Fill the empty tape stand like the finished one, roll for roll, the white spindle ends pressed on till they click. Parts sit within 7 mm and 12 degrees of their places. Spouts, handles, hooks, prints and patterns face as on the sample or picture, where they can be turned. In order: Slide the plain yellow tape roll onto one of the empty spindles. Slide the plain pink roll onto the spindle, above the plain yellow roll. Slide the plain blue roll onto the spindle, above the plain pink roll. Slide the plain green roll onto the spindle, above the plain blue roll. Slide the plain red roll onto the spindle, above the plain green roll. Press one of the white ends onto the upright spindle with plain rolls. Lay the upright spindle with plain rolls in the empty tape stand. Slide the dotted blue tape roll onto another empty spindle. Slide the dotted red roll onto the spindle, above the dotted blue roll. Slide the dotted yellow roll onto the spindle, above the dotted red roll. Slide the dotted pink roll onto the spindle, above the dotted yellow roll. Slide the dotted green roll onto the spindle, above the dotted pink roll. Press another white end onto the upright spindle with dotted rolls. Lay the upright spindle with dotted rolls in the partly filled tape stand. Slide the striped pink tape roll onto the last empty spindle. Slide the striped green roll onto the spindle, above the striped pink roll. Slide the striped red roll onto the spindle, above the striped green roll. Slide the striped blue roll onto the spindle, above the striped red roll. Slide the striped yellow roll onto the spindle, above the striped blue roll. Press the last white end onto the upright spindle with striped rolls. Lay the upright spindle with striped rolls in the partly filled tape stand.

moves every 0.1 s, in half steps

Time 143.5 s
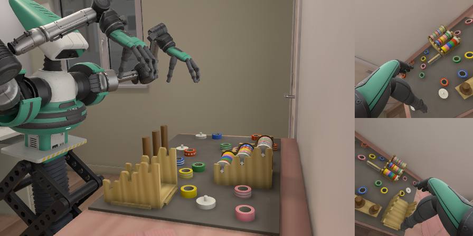C512 R468514486500600499593500463096t515488623i521606624m504606625r487607622l472604602e388501440 L503526565500600501407500537096t515512623i521394624m504394625r487393622l472396602e459521645

hold
B502497499
B509488497
B518476495
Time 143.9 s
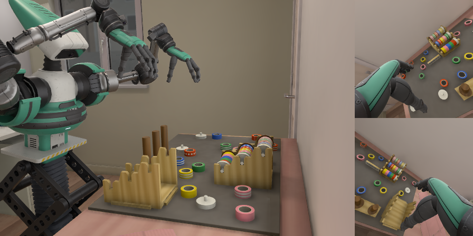C512 R468513484500600498593499462096t515488623i521606624m504606625r487607622l472604602e388501438 L503526563500600500407500538096t515512623i521394624m504394625r487393622l472396602e459521642

B526465493
L504502482 B531458491
B534454490
B534454490
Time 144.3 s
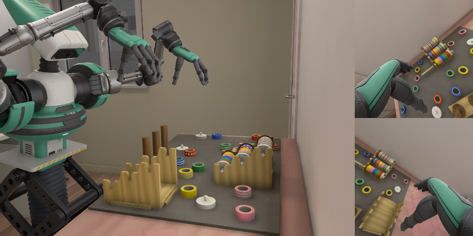C512 R472515457500600499592500460096t515488623i521606624m504606625r487607622l472604602e390501418 L509526536500600501408499540096t515512623i521394624m504394625r487393622l472396602e467521621

B531458491
R497496505 B526465492
B518475494
B510486497
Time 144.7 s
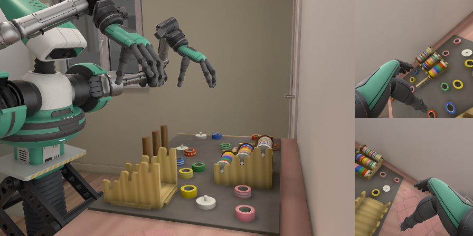C512 R475515438500600500591500458096t515488623i521606624m504606625r487607622l472604602e392501399 L513527516500600502409499542096t515512623i521394624m504394625r487393622l472396602e473521600

hold
hold
hold
hold
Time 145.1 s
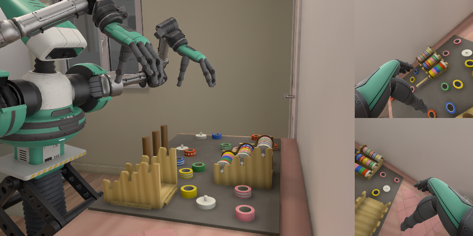C512 R474514440500600499591499458096t515488623i521606624m504606625r487607622l472604602e392501398 L513526518500600501409500542096t515512623i521394624m504394625r487393622l472396602e473521599

hold
hold
hold
hold
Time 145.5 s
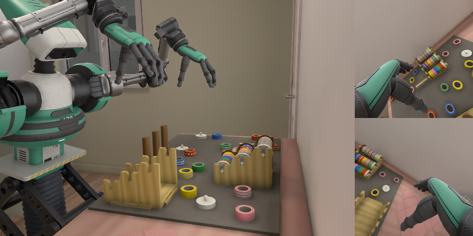C512 R474514439500600499591500458096t515488623i521606624m504606625r487607622l472604602e392501398 L513526517500600501409500542096t515512623i521394624m504394625r487393622l472396602e473521599

hold
hold
hold
Lr500503501
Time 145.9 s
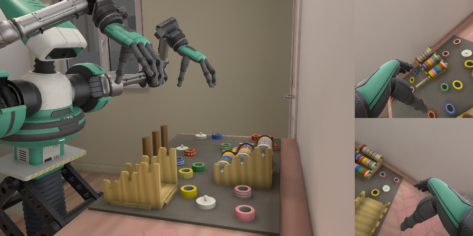C512 R474514439500600499591500458096t515488623i521606624m504606625r487607622l472604602e392501398 L513526517500600501409500542096t515512623i521394624m504394625r487393622l472396602e473521599

Li501500500m501500500r500525500l501510505
Li502500500m502500500r501555484l504540505
Li502500500r502558458l507562483
Lr502537446l506551456
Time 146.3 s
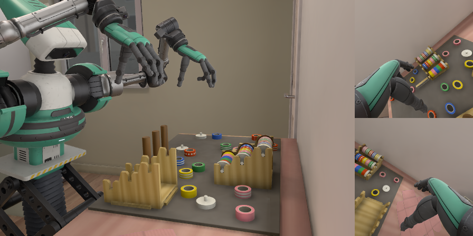C512 R474514439500600499591500458096t515488623i521606624m504606625r487607622l472604602e392501398 L513526517500600501409500542096t515512623i523395624m506394625r489456592l477451597e473521599

Lr501512463l503523457
Lr501501485l500502474
Ll500499494
Lr500500499l501500498
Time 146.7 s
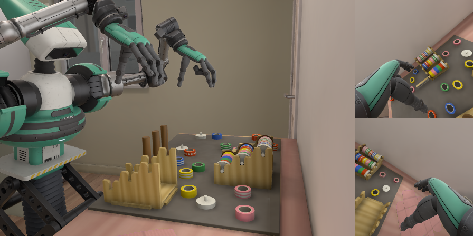C512 R474514439500600499591500458096t515488623i521606624m504606625r487607622l472604602e392501398 L513526517500600501409500542096t515512623i523394624m506394625r490460567l478461562e473521599

Lr500500499l501500498e494486508
Le487468514
Re498498499 Le481462517
Le479460516
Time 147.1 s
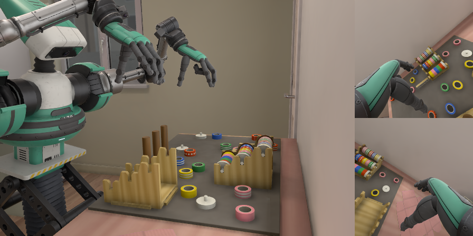C512 R474514439500600499591499458096t515488623i521606624m504606625r487607622l472604602e391500398 L513526517500600501409500542096t515512623i523394624m506394625r490460566l479461560e471516601

Le482470514
Le481466511
Le480462510
Le480466510
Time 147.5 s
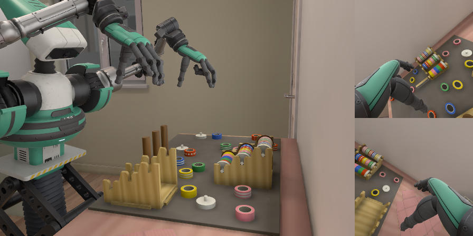C512 R474514439500600499591500458096t515488623i521606624m504606625r487607622l472604602e392501398 L513526517500600501409499542096t515512623i523394624m506394625r490460566l479461560e467509603

L498498499e481468507
Le481468507
Le482472505
hold
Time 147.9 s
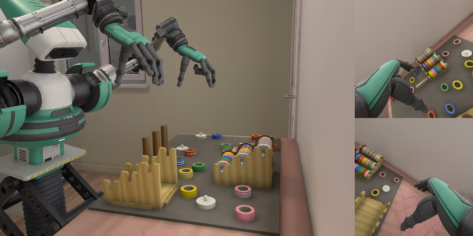C512 R474514439500600499591499458096t515488623i521606624m504606625r487607622l472604602e392501398 L513526517500600501409500542096t515512623i523394624m506394625r490460566l479461560e463502605

hold
hold
hold
R505496485 L497496492498508504500t500497501i500506501m500503500
R512496466 L496498480497518505500t500492501i500511501m500508500
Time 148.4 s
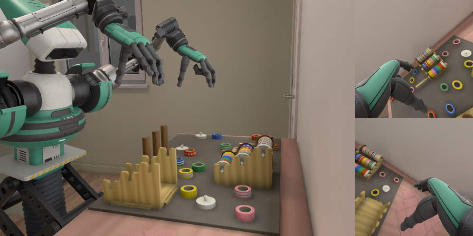C512 R475514438500600499591499458096t515488623i521606624m504606625r487607622l472604602e392501398 L513526517499600501410499544096t515512623i523396625m506394625r490460566l479461560e463502604

R523512442 L494518462496526509500t500488501i501514501m500512500
R531530426 L493540446493532510500t500488500i501512500m500512500
R532540420 L492554438493536510500t500489500i500504500m500512500
R530540424 L493556437495538511500t500495500i500504500m500505500
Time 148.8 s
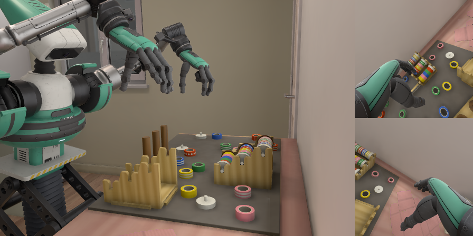C512 R480519425500600499591500458096t515488623i521606624m504606625r487607622l472604602e390505395 L511533507492600498422495562072t515497624i524411626m506409625r490460566l479461560e466504601

R522538446 L492556438494538513500i499500500m501500500e526510468
R512534470 L492556438492536512500t500494500i500503500m500501500r500500499e526508464
R503520490 L492556438493536510500t500498500i500501500m500503500r500499500
R499508497 L490558438493536510500t500494500i500502500r500500499
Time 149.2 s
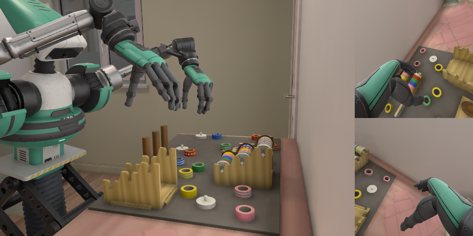C512 R484525417500600499591500458096t515488623i521606624m504606625r487607622l472604602e388509393 L509545494483599498442492581064t515492624i524413626m506412625r490460566l479461560e472506593

L491558436492536512500t500501500r500500501
L493558437492536512500
L493558437495536511500
L490556438493536510500
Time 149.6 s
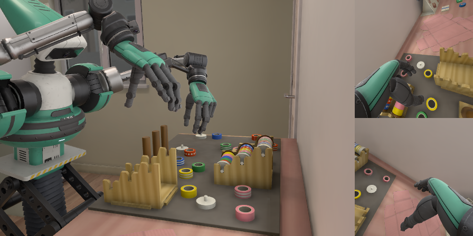C512 R483525417500600499591500458096t515488623i521606624m504606625r487607622l472604602e388509393 L507555482475597499463492592063t515492624i523414626m506414625r490460566l479461560e479512581

L490556438493536510500e525536430
L490558438492536512500e522540422
L493558437495536511500
L491564440495536511500
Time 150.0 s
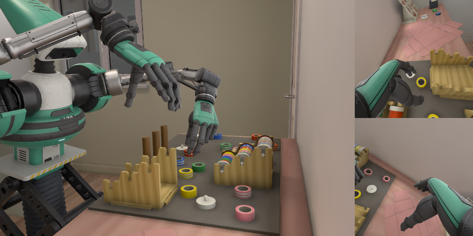C512 R483525417500600499591500458096t515488623i521606624m504606625r487607622l472604602e388509393 L505569467466594503492494599064t515492624i523414626m506414625r490460567l479461560e484521565

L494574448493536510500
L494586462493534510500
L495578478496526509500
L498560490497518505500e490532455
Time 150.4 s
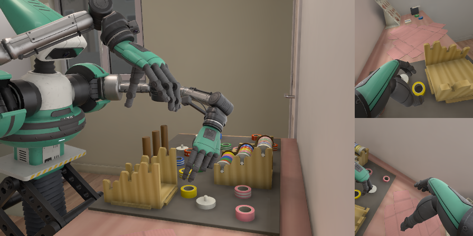C512 R484525417500600499591500458096t515488623i521606624m504606625r487607622l472604602e388509393 L503585459460591508516498599064t515492624i523414626m506414625r490460567l479461560e483533548

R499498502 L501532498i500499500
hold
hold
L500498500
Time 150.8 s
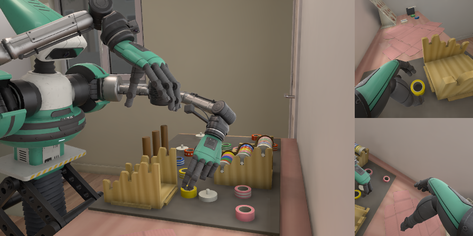C512 R483525417500600499591500458096t515488623i521606624m504606625r487607622l472604602e388509393 L503589459460591509520499598064t515493624i523414626m506414625r490460567l479461560e483535545

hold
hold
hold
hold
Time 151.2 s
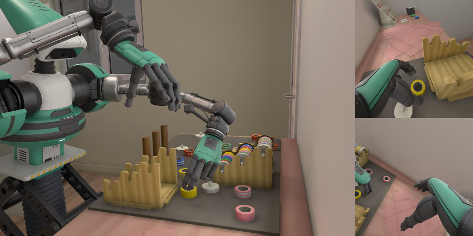C512 R484525417500600499591500458096t515488623i521606624m504606625r487607622l472604602e388509393 L503589459460591509520499598064t515493624i523413626m506414625r490460567l479461560e483535545

hold
L499512502t500496500i500504500m500504500
L497524501498502499500
L497532501t500499500i500499500m501500500
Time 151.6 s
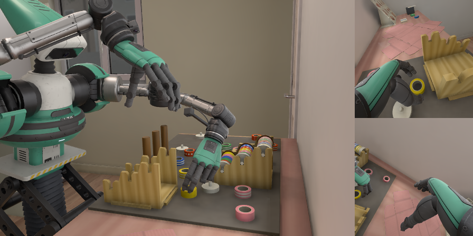C512 R483525417500600499591500458096t515488623i521606624m504606625r487607622l472604602e388509393 L503592459460591509520499598058t515490624i523417626m506417625r490460567l479461560e483536545

L498530499t500493500i500502500m500503500r500500499l500499499
L500528500t500499500m500501500l500499500
L500524500t500495500m500503500
L500514500t500502500m500500499
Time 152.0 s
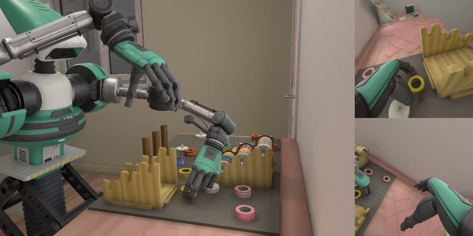C512 R483525417500600499591500458096t515488623i521606624m504606625r487607622l472604602e388509393 L503597459460591509521500598053t515487624i523418626m507419625r490460566l479460559e482539544

Lm500499500
Lm499499501
L501506503503500499500l500501500
Lt500497500i500503500m499501502
L499504502t500491500i500508500m499507501
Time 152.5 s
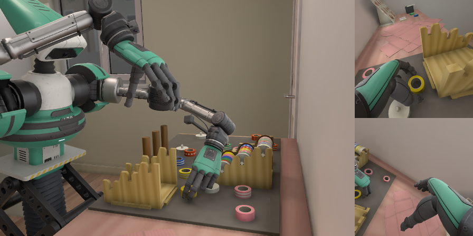C512 R483525417500600499591500458096t515488623i521606624m504606625r487607622l472604602e388509393 L503597459461592508521500598054t515488624i523419626m507419625r490460566l479461560e482540544

L499500502t500488500i500512500m499511501
Lt500489500i500512500m500512500
L500498504t500502500i500501500m500513500
L500478504t501496499i500503499m500501499
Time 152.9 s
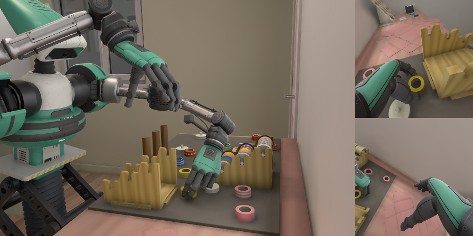C512 R483525417500600499591500458096t515488623i521606624m504606625r487607622l472604602e388509393 L503597458461592509521500598040t515481625i524427626m507426626r490460566l479461560e482539545

L501454503t501486497i499506498m499501498r500499498l500499498
L500428500t501482497i499506499r500500497l501500497e505462507
L497416501i499507499m500503499r500500497l501499497e505456509
L500408500t502487498i499509499m500505499r500500497l501499497e502454505
